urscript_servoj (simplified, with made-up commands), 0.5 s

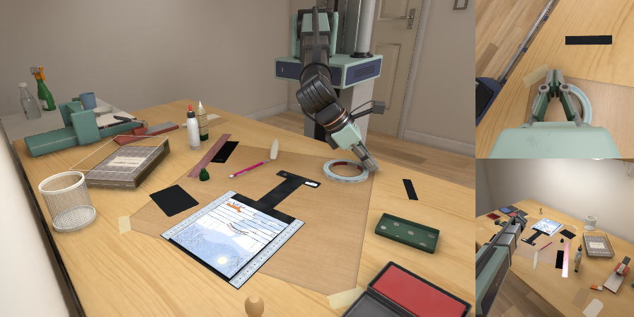R joints -38 79 97 116 40 -82 87, 484 520 22, -39 50 -77, 82 57 -4, 1. Torso joints 582. Camera 1151 822 382, -56 -70 -44, -76 64 -5
servoj([-0.6606, 1.3868, 0.097, 0.116, 0.6958, -1.4289, 1.5185])
rq_move(253)
set_torso([0.582])

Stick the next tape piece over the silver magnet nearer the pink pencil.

servoj([-0.5848, 1.3142, 0.105, 0.123, 0.9942, -1.4936, 1.4929])
rq_move(254)
